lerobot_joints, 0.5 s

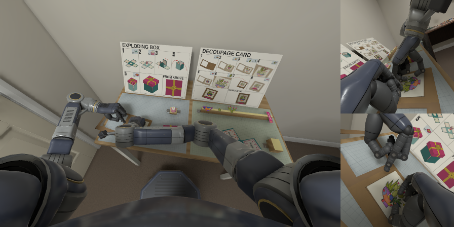R joints -23 50 -71 81 8 -95 84, 380 185 7, 4 1 -100, 99 9 4, 12, tips 17 28 106, 18 67 107, 7 43 74, -10 40 66, -21 39 59. L joints 62 48 -62 62 109 -107 -82, 414 254 44, -23 -52 -82, -11 85 -51, 0, tips 21 -44 80, 17 -46 124, 6 -44 74, -10 -40 66, -22 -38 60. Torso joints 532. Base. Head 0 56. Camera 104 2 581, 56 0 -83, 0 -100 0
{"right_j1.pos": -23.5, "right_j2.pos": 49.9, "right_j3.pos": -71.1, "right_j4.pos": 80.8, "right_j5.pos": 7.5, "right_j6.pos": -95.2, "right_j7.pos": 84.1, "right_grip.pos": 13, "right_thumb_x.pos": 17.5, "right_thumb_y.pos": 27.6, "right_thumb_z.pos": 106.3, "right_index_x.pos": 17.6, "right_index_y.pos": 66.8, "right_index_z.pos": 107.3, "right_middle_x.pos": 6.6, "right_middle_y.pos": 43.3, "right_middle_z.pos": 74.2, "right_ring_x.pos": -9.6, "right_ring_y.pos": 40.1, "right_ring_z.pos": 65.7, "right_little_x.pos": -21.4, "right_little_y.pos": 39.3, "right_little_z.pos": 59.4, "left_j1.pos": 62.3, "left_j2.pos": 47.8, "left_j3.pos": -62.0, "left_j4.pos": 61.6, "left_j5.pos": 108.9, "left_j6.pos": -107.1, "left_j7.pos": -82.1, "left_grip.pos": 0, "left_thumb_x.pos": 21.2, "left_thumb_y.pos": -44.0, "left_thumb_z.pos": 80.3, "left_index_x.pos": 17.4, "left_index_y.pos": -46.4, "left_index_z.pos": 124.0, "left_middle_x.pos": 6.1, "left_middle_y.pos": -43.6, "left_middle_z.pos": 74.1, "left_ring_x.pos": -9.8, "left_ring_y.pos": -40.3, "left_ring_z.pos": 66.2, "left_little_x.pos": -22.3, "left_little_y.pos": -38.3, "left_little_z.pos": 60.3, "t1.pos": 532.0, "forward.pos": 0.0, "left.pos": 0.0, "turn_left.pos": 0.0, "pan.pos": 0.0, "tilt.pos": 56.0}

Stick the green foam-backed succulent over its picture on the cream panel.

{"right_j1.pos": -26.3, "right_j2.pos": 50.3, "right_j3.pos": -69.6, "right_j4.pos": 78.5, "right_j5.pos": 6.9, "right_j6.pos": -97.9, "right_j7.pos": 87.7, "right_grip.pos": 13, "right_thumb_x.pos": 17.4, "right_thumb_y.pos": 27.4, "right_thumb_z.pos": 106.4, "right_index_x.pos": 17.7, "right_index_y.pos": 66.8, "right_index_z.pos": 107.2, "right_middle_x.pos": 5.8, "right_middle_y.pos": 43.3, "right_middle_z.pos": 73.6, "right_ring_x.pos": -9.7, "right_ring_y.pos": 40.3, "right_ring_z.pos": 65.4, "right_little_x.pos": -20.7, "right_little_y.pos": 39.1, "right_little_z.pos": 59.0, "left_j1.pos": 62.3, "left_j2.pos": 47.8, "left_j3.pos": -62.0, "left_j4.pos": 61.6, "left_j5.pos": 108.9, "left_j6.pos": -107.1, "left_j7.pos": -82.1, "left_grip.pos": 0, "left_thumb_x.pos": 20.8, "left_thumb_y.pos": -43.8, "left_thumb_z.pos": 80.5, "left_index_x.pos": 16.9, "left_index_y.pos": -47.4, "left_index_z.pos": 124.7, "left_middle_x.pos": 6.1, "left_middle_y.pos": -43.7, "left_middle_z.pos": 74.0, "left_ring_x.pos": -9.8, "left_ring_y.pos": -39.8, "left_ring_z.pos": 66.2, "left_little_x.pos": -22.2, "left_little_y.pos": -38.3, "left_little_z.pos": 60.2, "t1.pos": 532.0, "forward.pos": 0.0, "left.pos": 0.0, "turn_left.pos": 0.0, "pan.pos": 0.0, "tilt.pos": 56.0}
